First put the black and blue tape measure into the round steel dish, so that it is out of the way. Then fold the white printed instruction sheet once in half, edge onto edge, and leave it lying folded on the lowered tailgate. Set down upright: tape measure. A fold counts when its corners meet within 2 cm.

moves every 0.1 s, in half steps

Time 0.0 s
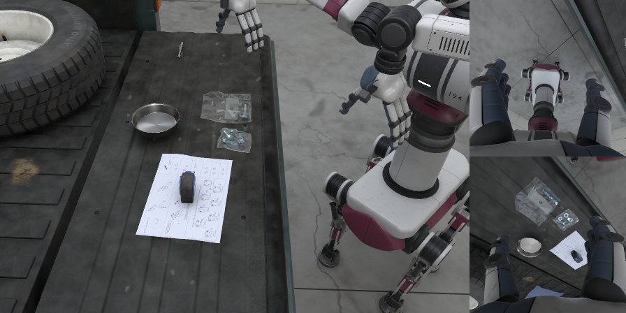C543 R508649533500600500568500427126t500425645i523574647m500574647r477574647e541624597 L585655443500600500432500573126t500576645i523426647m500426647r477426647e654594403

Rt500501500i500499500m500499500r500499500
R497504490500498500500t500509500i500491500m500491500r500491500
R491512476498494501500t500512500i500488500m500488500r500488500e489500484
R483522455498488501500t500511500i500489500m500489500r500489500e482498472
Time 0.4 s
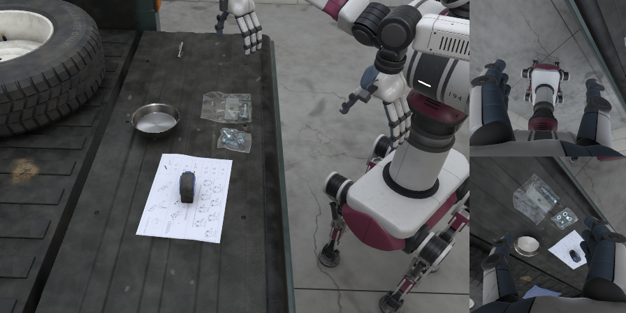C543 R507651529500600499570500429113t500434646i523564647m500564647r477564647e540624596 L585655443500600500432500573126t500576645i523426647m500426647r477426647e654594403

R478530438496482501500t500509499i500490499m500490499r500490499e476496461
R474534422497478503500t500507499i500489499m500489499r500489499e476486451
R470540415495476504500t500506500i500489500m500489500r500489500
R466542410494474502500t500506500i500488500m500488500r500488500
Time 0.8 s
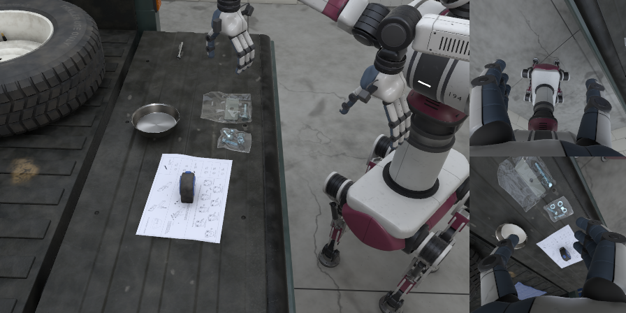C543 R501658513499600497581499441093t500441645i523551647m500551647r477551647e535621585 L585655442500600500432500573126t500576645i523426647m500426647r477426647e654594403

R468542409494474502500t500507500i500487500m500487500r500487500
R467542407493474504500t500508500i500488500m500488500r500488500
R467542407493474504500t500509500i500495500m500495500r500495500
R466542410495474504500t500510500i500496500m500496500r500496500
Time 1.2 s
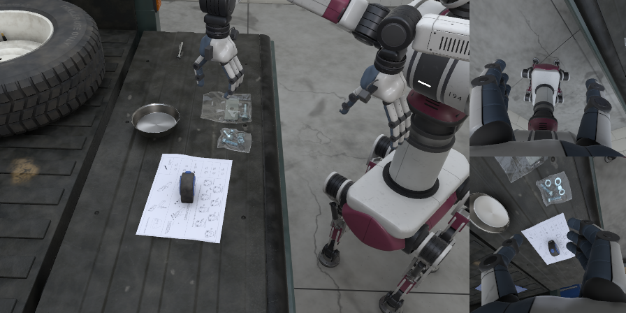C543 R494667493499600494591498458073t500449645i523540647m500540647r477540647e530618570 L585655443500600500432500573126t500576645i523426647m500426647r477426647e654594403

R466542410495476504500t500510500
R468540409493476504500t500501500i500499500m500499500r500499500
R468540409493474504500t500506500i500495500m500495500r500495500
R465540408493474504500t500503499i500499500m500499500r500499500
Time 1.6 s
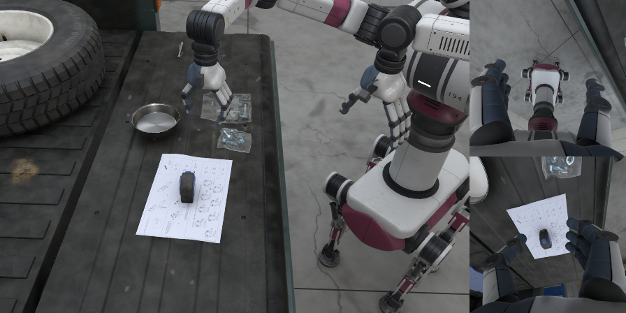C543 R488675477499600490596498473066t500454645i523538647m500538647r477538647e527620552 L585655443500600500432500573126t500576645i523426647m500426647r477426647e654594403

R465542408493474504500
R469540413495476504500t500501500
R471536421495478504500t500508499i500496499m500496499r500496499
R475528434495482504500t500503500i500501500m500501500r500501500
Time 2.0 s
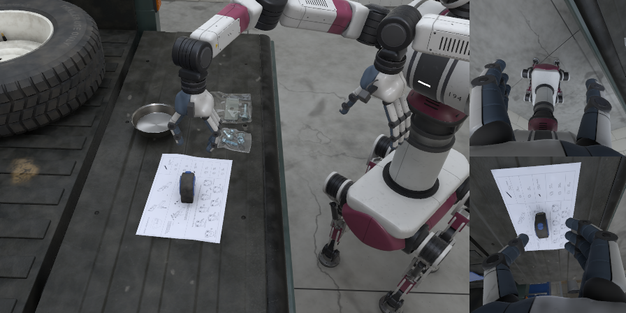C543 R481684457500599487600499492058t500460645i523536646m500536646r477536646e527626531 L585655443500600500432500573126t500576645i523426647m500426647r477426647e654594403

R482520453497488503500
R488510472497492503500
hold
R498500499
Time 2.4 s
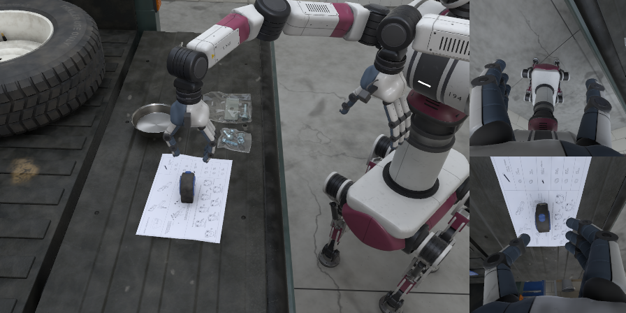C543 R479686452500599485600500497059t500461645i523538647m500538647r477538647e528629523 L585655443500600500432500573126t500576645i523426647m500426647r477426647e654594403

hold
hold
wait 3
R498500501
hold
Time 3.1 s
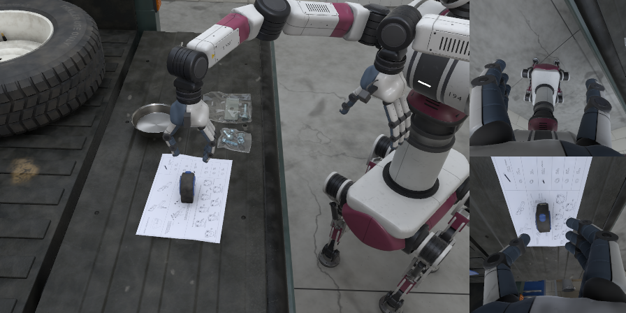C543 R479686452499599485600500497060t500461645i523538647m500538647r477538647e528629523 L585655443500600500432500573126t500576645i523426647m500426647r477426647e654594403

hold
R500502500t500501500i500499500m500499500r500499500
R495512495500502500500t500505500i500495500m500495500r500495500
R487524491
R487536489502504499500t500505500i500495500m500495500r500495500
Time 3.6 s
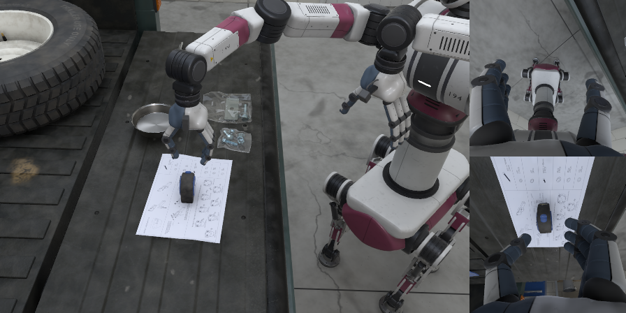C543 R477689451499599485600500496054t500463645i523535647m500535647r477535647e529631521 L585655443500600500432500573126t500576645i523426647m500426647r477426647e654594403

R487540489i500499500m500499500r500499500
R491540492t500509498i500495499m500495499r500495499
R496540495t500503500i500498500m500498500r500498500
R499540496t500507499i500496500m500496500r500496500
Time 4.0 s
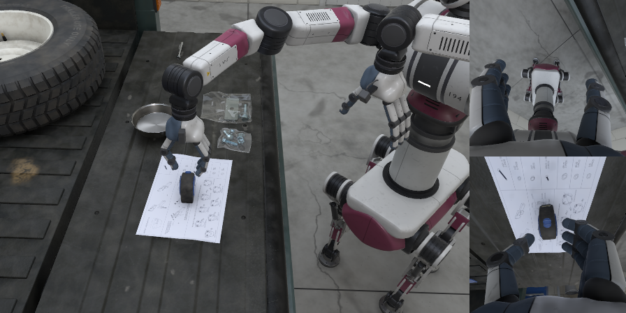C543 R476697449500599486600500495044t500469644i523531646m500531646r477531646e530637516 L585655443500600500432500573126t500576645i523426647m500426647r477426647e654594403

R499540496t500497501i500501501m500501501r500501501
R499540496t500497501i500501500m500501500r500501500
R501540496
R499536496
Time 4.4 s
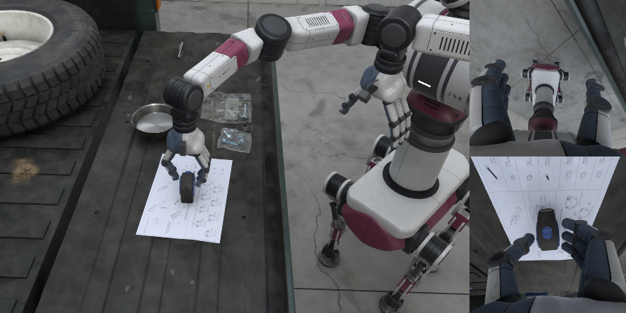C543 R476706448499599486600500495046t500468645i523531647m500531647r477531647e530641515 L585655443500600500432500573126t500576645i523426647m500426647r477426647e654594403

R499530496
R499518498
hold
hold
hold
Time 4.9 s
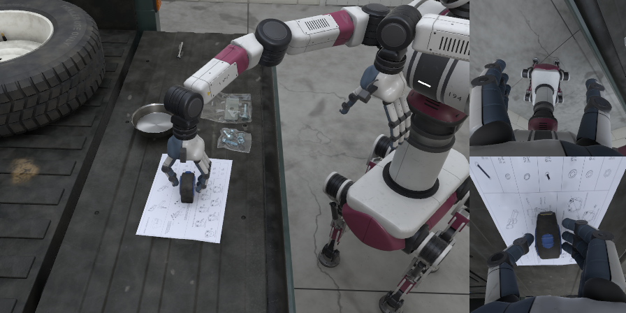C543 R475710448499599486600500495047t500467645i523532646m500532646r477532646e530643514 L584655443500600500432500573126t500576645i523426647m500426647r477426647e654594403

hold
hold
R501500498
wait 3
Rt500509500i500492500m500492500r500492500
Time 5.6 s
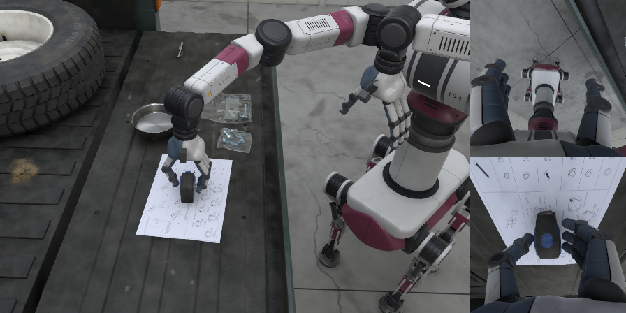C543 R475710448499599486600500495047t500467645i523532646m500532646r477532646e530644513 L584655443500600500432500573126t500576645i523426647m500426647r477426647e654594403

Rt500512500i500488500m500488500r500488500
Rt500512500i500488500m500488500r500488500
hold
Rt500504498i500500499m500499499r500499499
Rt500511495i500497498m500497498r500497498
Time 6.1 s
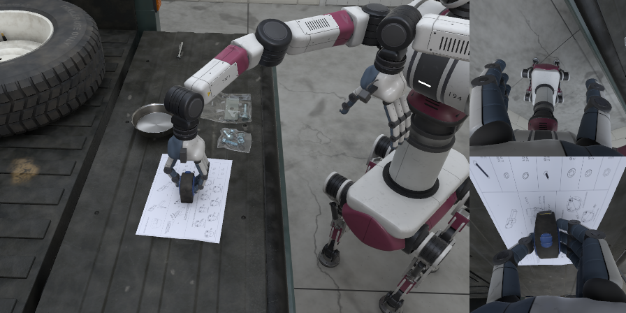C543 R476710448499599486600500495029t500476646i523522647m500522647r477522647e530643513 L585655443500600500432500573126t500576645i523426647m500426647r477426647e654594403

Rt500516493i500494497m500494497r500494497
R500500500r500493498
Rt500515495i500492498m500491498r500491498
hold
hold
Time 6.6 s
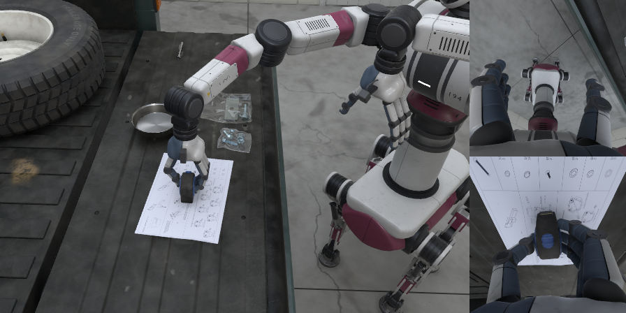C543 R475710448499599486600500495027t500478644i523522646m500523646r477523646e530644513 L584655443500600500432500573126t500576645i523426647m500426647r477426647e654594403

hold
R500492500
R500486500
R500482500
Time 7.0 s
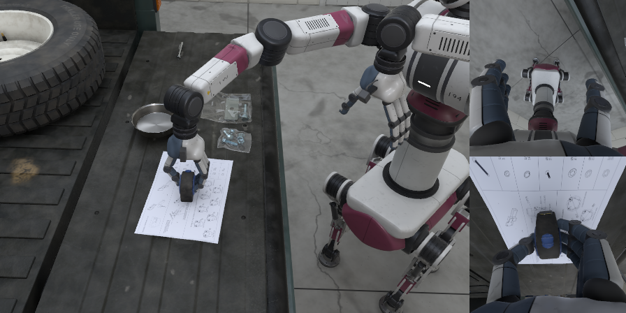C543 R475709448499599486600500495027t500478644i523522646m500522646r477523646e530643514 L584655443500600500432500573126t500576645i523426647m500426647r477426647e654594403

R500480500
R500480500
R500482500
R501488502
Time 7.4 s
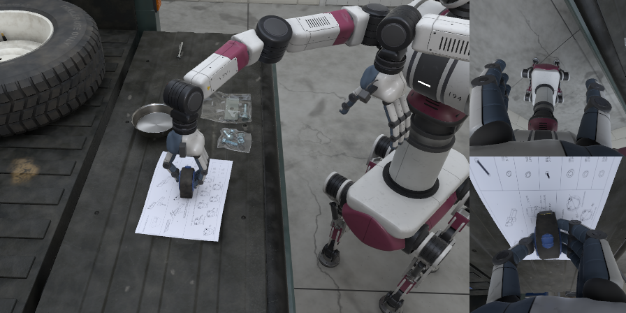C543 R475705448499599486600500495027t500478644i523522646m500522646r477523646e530641514 L584655443500600500432500573126t500576645i523426647m500426647r477426647e654594403

hold
R500498500
hold
hold
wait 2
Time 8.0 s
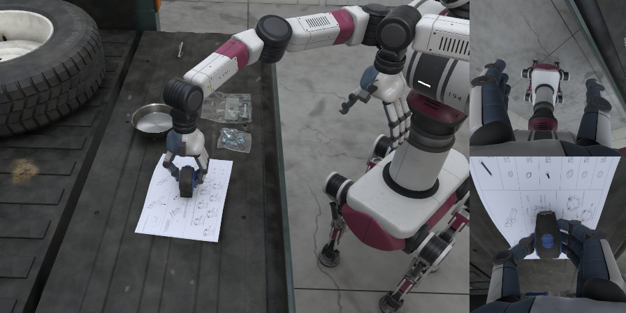C543 R475705448499599486600500495027t500478644i523522646m500522646r477523646e530641514 L584655443500600500432500573126t500576645i523426647m500426647r477426647e654594403

R501498502494500500500
R501496502485500500500
R499494504478500502500
R501492504471500502500
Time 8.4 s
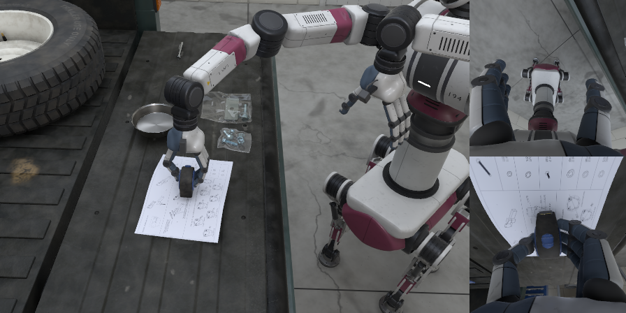C543 R475705448499597477600500495027t500478644i523522646m500522646r477523646e527640522 L584655443500600500432500573126t500576645i523426647m500426647r477426647e654594403

R501490504467500501500
R499490504466500499500
R499492504466500499500
R501494504469500501500
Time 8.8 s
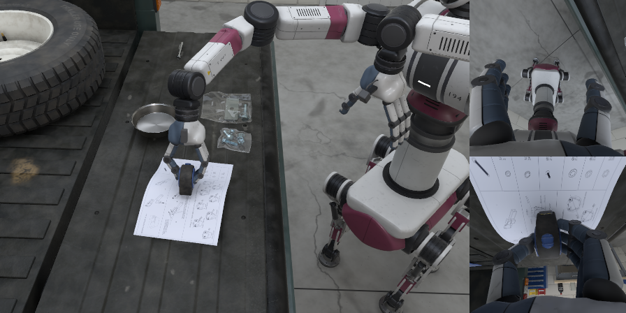C543 R475703448498589455600499495027t500478644i523522646m500522646r477523646e524641538 L584655443500600500432500573126t500576645i523426647m500426647r477426647e654594403

R501494502475500501500
R501494502484500501500
hold
hold
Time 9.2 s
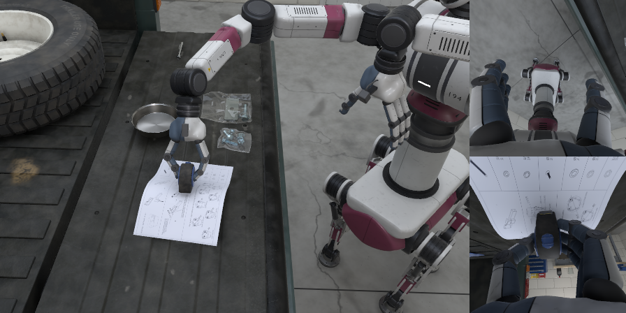C543 R475702448497583444600499494027t500478644i523522646m500522646r477523646e523643545 L584655443500600500432500573126t500576645i523426647m500426647r477426647e654594403

hold
R500500500502500499500 L489504497502496506500
R500500500506500498500 L475508493503492512500
R502502499510500499500 L458514485507488517500
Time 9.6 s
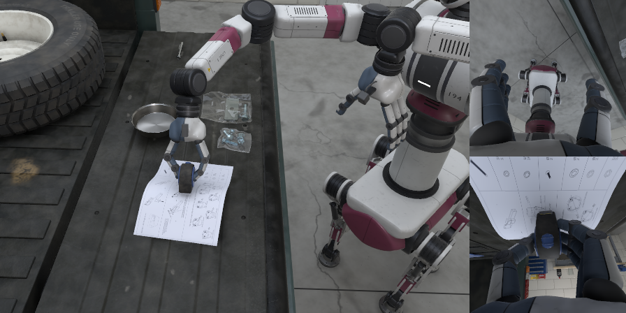C543 R475702448498584445600499495027t500478644i523522646m500522646r477523646e523643544 L582656442496600501430497571126t500576645i523426647m500426647r477426647e654595402

R499502498513500501500 L447518482509484523500
R499502498515500500500 L438522478510482526500
R499502498518500499500 L433522477510480528500
R500504500521500500500 L433524477511480530500
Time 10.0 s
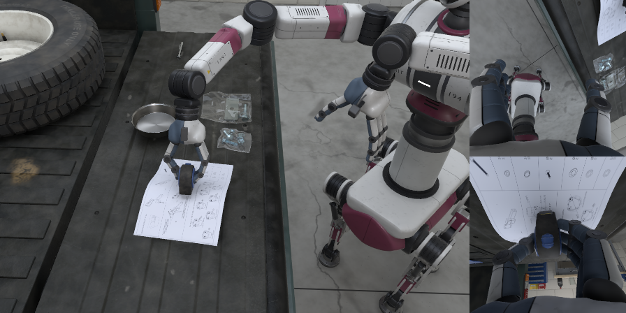C543 R475703448499589455600499494027t500478644i523522646m500522646r477523646e524641538 L569660438479598506423479561126t500576645i523426647m500426647r477426647e653599399

R501506498523500500500 L431524478509480531500
R501504498523500500500 L431524478509478531500
R501504498523500500500 L431524478511478530500
R499504498521500500500 L431524478511480530500
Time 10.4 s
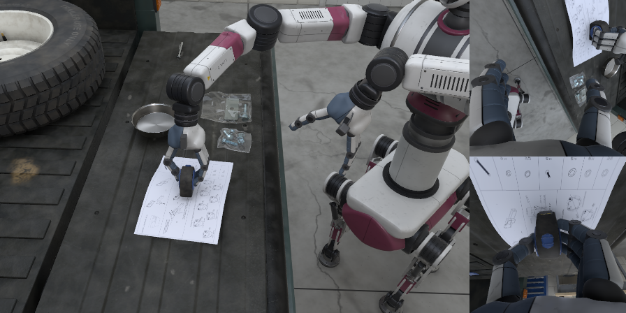C543 R476705448499595470600500494027t500478644i523522646m500522646r477523646e526640527 L554665433458590508422459547126t500576645i523426647m500426647r477426647e651604397

R499506496518500499500 L431524478511480530500
R499506498516500499500 L432526480511480530500
R499502498515500500500 L430524480509478531500
R500500500511500501500 L429524479509478531500
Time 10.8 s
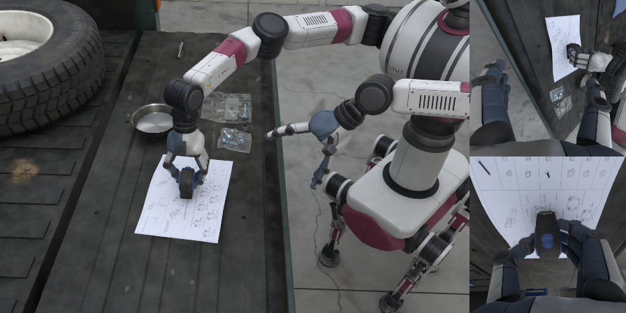C543 R475706448499598482600500495027t500478644i523522646m500522646r477523646e529641517 L538670428439579507426440532126t500576645i523426647m500426647r477426647e647609396

R502500499506500500500 L430524480509478531500
L431526478511480530500
L430526480511480530500
Rt500514495r500491497 L430524480511480530500
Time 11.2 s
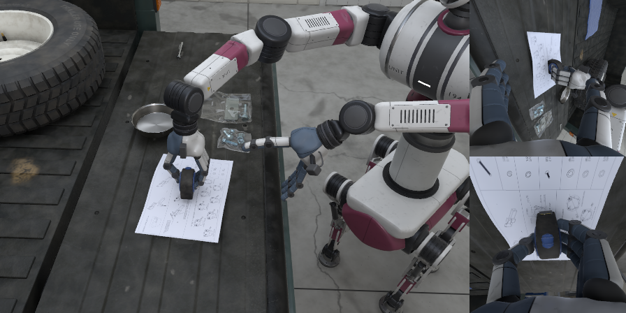C543 R476706448499599485600500495027t500478644i523522646m500522646r477523646e530641515 L525675424425566502436426518126t500576645i523426647m500426647r477426647e640615398

L430524482511478530500
L432526482509478531500
L436524481509478531500
L452518487508482529500
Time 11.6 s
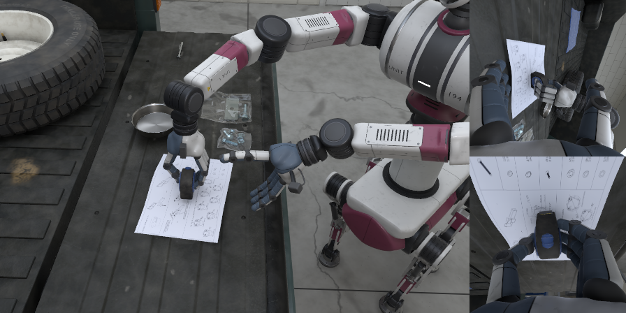C543 R476706448499599485600500495027t500478644i523522646m500522646r477522646e530641515 L509680420412547493453412502126t500576645i523426647m500426647r477426647e633633398

L467514493507484523500
L471516494504488515500
L467522493502494508500
L463526496
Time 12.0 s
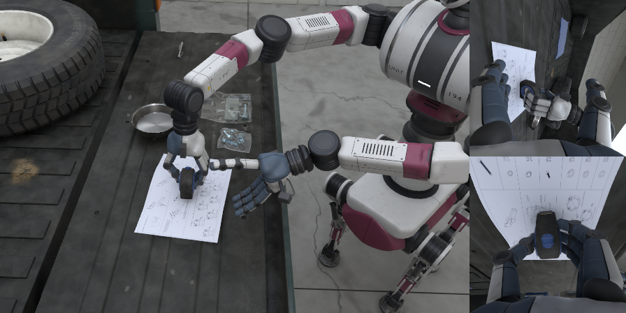C543 R476706448499599485600500495027t500478644i523522646m500522646r477522646e530641515 L502683418408537487463407496126t500576645i523426647m500426647r477426647e629646401

L464528498501500502500
L467530501
L471534502
L471534502
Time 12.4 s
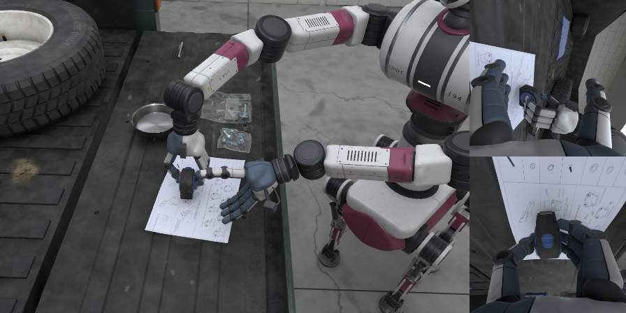C543 R476706448499599485600500495027t500478644i523522646m500522646r477522646e530641515 L494690418408536488464407495126t500576645i523426647m500426647r477426647e624651407

L472534504
L474530503
L478528504
L488516501
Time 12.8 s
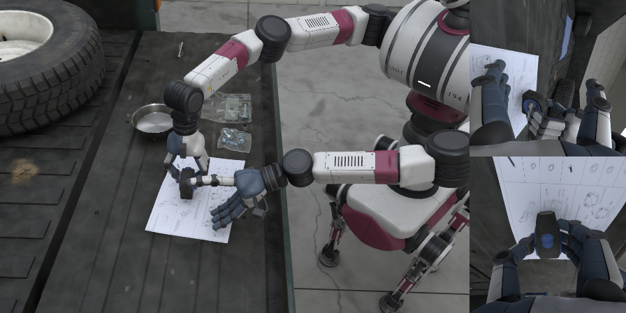C543 R476706448499599485600500495027t500478644i523522646m500522646r477522646e530641515 L489697419408536488464407495126t500576645i523426647m500426647r477426647e619656414

hold
hold
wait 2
L500500500
L500502500
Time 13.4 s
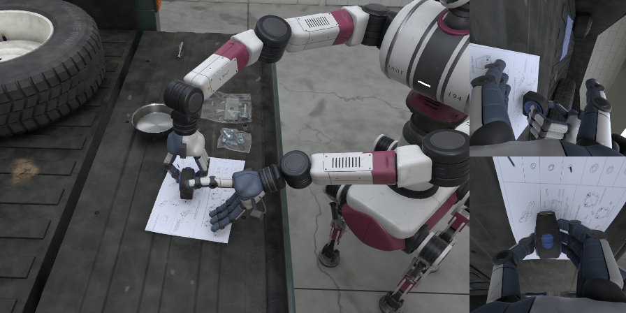C543 R476706448499599485600500495027t500478644i523522646m500522646r477522646e530641515 L488698419408536487464407495126t500576645i523426647m500426647r477426647e618657415

L500504500
L500504500
L500504500
L500504500
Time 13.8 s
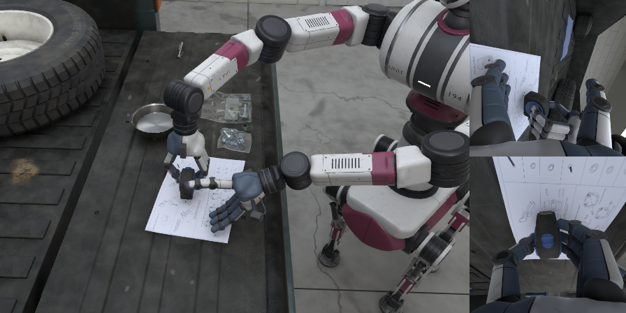C543 R476706448499599485600500495027t500478644i523522646m500522646r477522646e530641515 L488699419408536487464407495126t500576645i523426647m500426647r477426647e618658415

L500506500
hold
L501504502
hold
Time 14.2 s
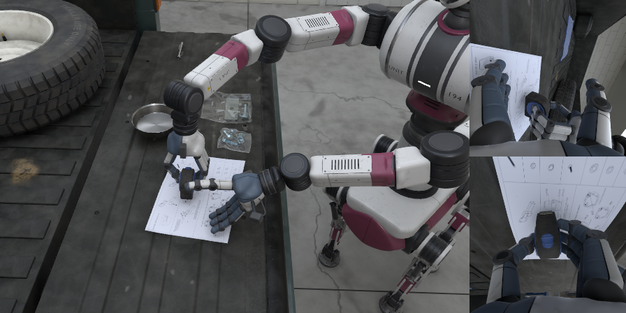C543 R476706448499599485600500495027t500478644i523522646m500522646r477522646e530641515 L488700419408536487464407495126t500576645i523426647m500426647r477426647e618658416

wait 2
L502500499
L502502499
L500504500
Rt500513496m500491497 L500506500
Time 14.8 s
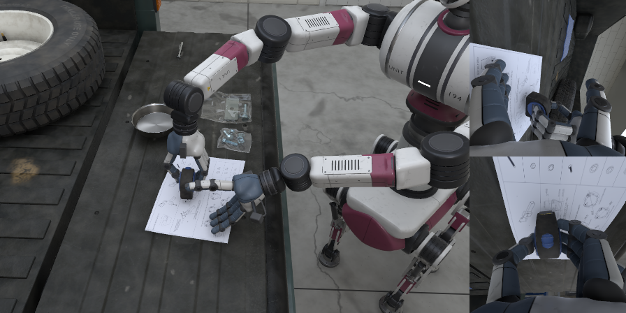C543 R476706448499599485600500495027t500478644i523522646m500522646r477522646e530641515 L488700419408536487464407495126t500576645i523426647m500426647r477426647e618659416

L500504500
L500504500
L500502500
hold
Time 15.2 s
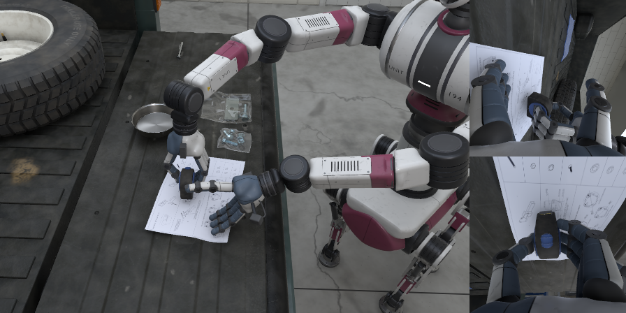C543 R476706448499599485600500495027t500477645i523522646m500522646r477522646e530641515 L488702419408536487464407495126t500576645i523426647m500426647r477426647e618660416

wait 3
L500502500
hold
hold
L500504500
hold
hold
Li500498499m500498499r500498499
hold
Lm500497499r500497499
Li500497499
hold
R497494505 Li500497499m500497499r500496499
R491486519500502500500 Li500497499m500497499
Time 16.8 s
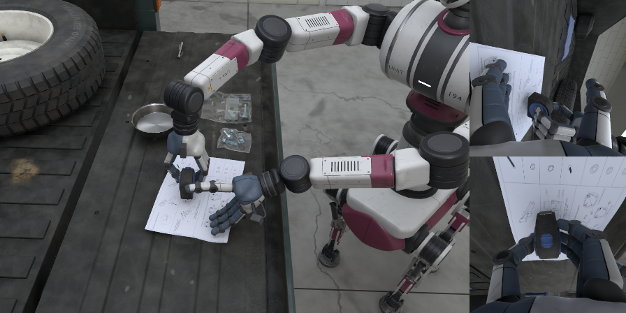C543 R476706448499599485600500495027t500477645i523522646m500522646r477522646e530641515 L488702419408536488464407495126t500576645i523427647m500427647r477427647e618660416

R485476535 Lm500496498r500496498
R479464552500502500500 Li500496499
R474456562500502500500
R470456571500504500500 Lr500496498
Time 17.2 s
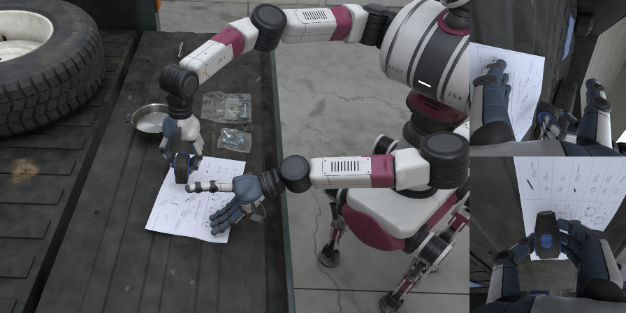C543 R471700458499599485600500493027t500477645i523522646m500522646r477522646e527637524 L488702419408536488464407495126t500576645i523427647m500426647r477427647e618660416

R470464577 Li500496498
R466474585500504500500
R462486592500506500500
R461494596500506500500 Li500496498m500496499r500496499
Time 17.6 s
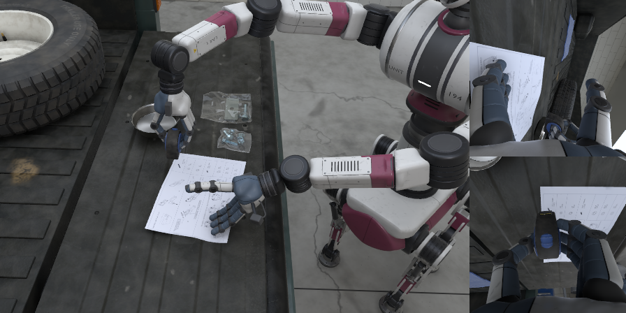C543 R464694476498599485599500489027t500477645i523522646m500522646r477522646e524634538 L488702419408536487464407495126t500576645i523427647m500426646r477426646e618660416

R460500599502506499500
R460500599502506499500
R459500597500506500500 L502498499i500496498r500496498
R460500599500506500500 L506484500
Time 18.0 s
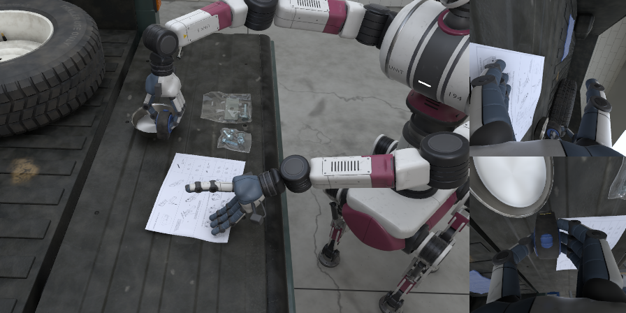C543 R456694497498599485599500485027t500477645i523522646m500522646r477522646e523635549 L488701419408536488464407495126t500576645i523425646m500426647r477426647e618659416

R461500596500506500500 L516470499
R465498589500506500500 L530462498500498500500i500501500m500501500r500501500
R470498577500506500500 L549470498499496498500i500503501r500503501
R477500557 L572484496498494499500m500503501
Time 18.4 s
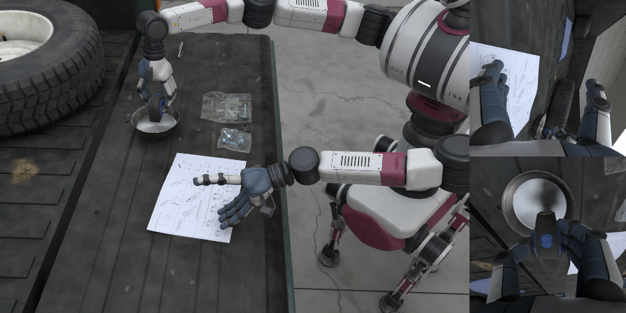C543 R448694516497599485598500481027t500477645i523522646m500522646r477522646e523636554 L495695419408537486464407495126t500576645i523424645m500424646r477424646e623655408

R485502535502502499500 L591496497498490499500i500502501
R494498514 L603498496499490498500
L607498496499490498500
R500498500501500502500 L611498495497488497500
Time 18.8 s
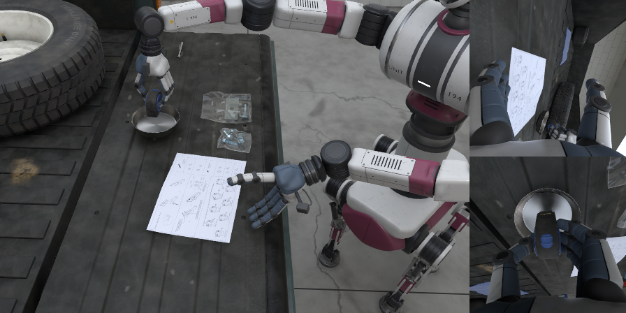C543 R446695520498599485598499480027t500477645i523522646m500522646r477522646e523637553 L515694418410538479463407494126t500576645i523426646m500426647r477426646e637654394

L612500497497488497500
L609500496497488497500
L607502495499488496500
L604510491499488496500
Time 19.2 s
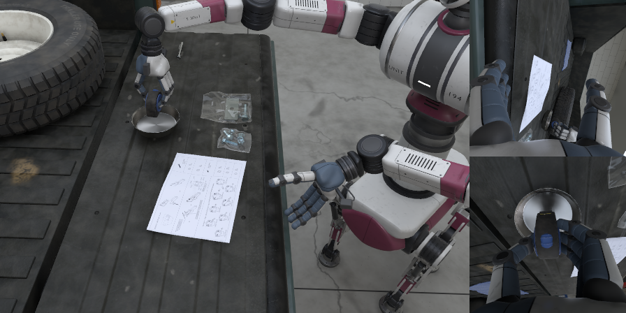C543 R446695520497599485598500480027t500477645i523522646m500522646r477522646e523637554 L539694417413539471462408492126t500576645i523426646m500426647r477426646e650654385

L593524484497488497500
L576544476498490499500
L562560468499492498500
L552570464499494498500
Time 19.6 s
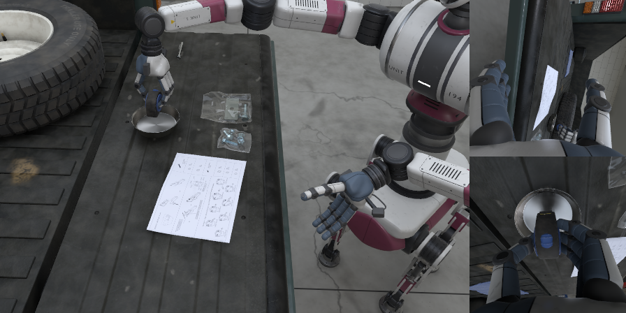C543 R446695520497599485598500480027t500477645i523522646m500522646r477522646e523637554 L554700413415540465461408491126t500576645i523426646m500426647r477426646e662658380

L546570464498494499500
L541570463497492497500
L536562467499492498500
L530550475499494498500
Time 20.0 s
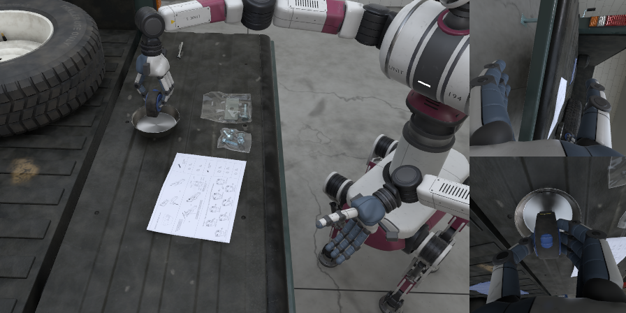C543 R446695520497599485598500480027t500477645i523522646m500522646r477522646e523637554 L565716404418540459460409490126t500576645i523426646m500426647r477426646e670665379

L520532484
L510516491
hold
hold
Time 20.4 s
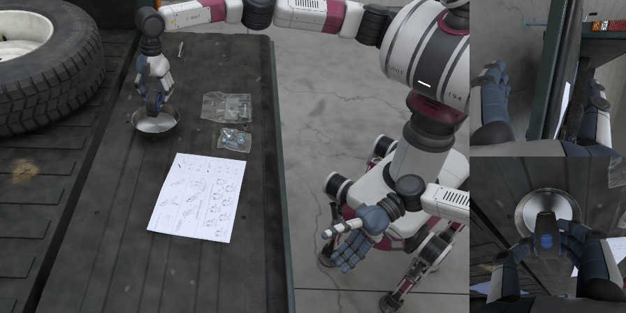C543 R446695520497599485598500480027t500477645i523522646m500522646r477522646e523637554 L567720402419541458460409489126t500576645i523426646m500426647r477426646e672667379

hold
R500510492
R499522484
R499530482
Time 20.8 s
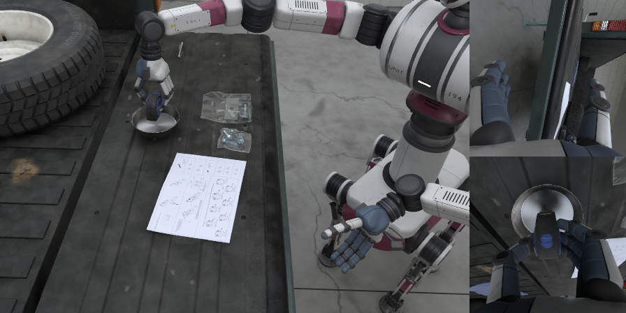C543 R446698518497599485598500480027t500477645i523522646m500522646r477522646e523638553 L567720402419541458460409489126t500576645i523426646m500426647r477426646e672667379

R498530486
R498530494
R499528498
R500520500
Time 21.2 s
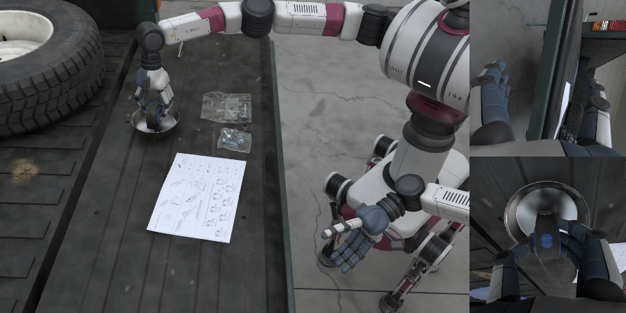C543 R446705517497599486598500480027t500477645i523522646m500522646r477522646e523642550 L567720402419541458460409489126t500576645i523426646m500426647r477426646e672667379

R500512500
R499508498
R501508498
hold
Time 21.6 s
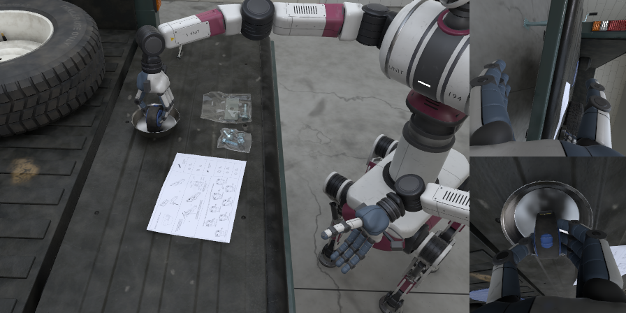C543 R446707516497599485598500480027t500477645i523522646m500522646r477522646e523643550 L567720402419541458460409489126t500576645i523426646m500426647r477426646e672667379

R501500502
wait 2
R500500500t500511497i500495499m500494498r500494498
Rt500504499i500498499m500498499r500498499
Rt500499500i500501500m500501500r500501500
Rt500498500i500502500m500502500r500502500
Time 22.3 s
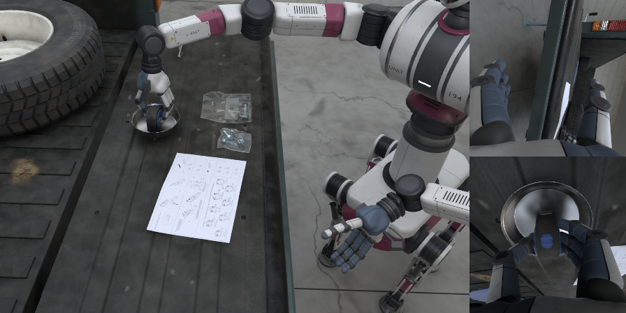C543 R446707517497599485598500480030t500475645i523523646m500523646r477524646e523643550 L567720402419541458460409489126t500576645i523426646m500426647r477426646e672667379

Rt500497500i500503500m500503500r500503500
Rt500496500i500504500m500504500r500504500
Rt500490500i500509500m500509500r500508500
hold
hold
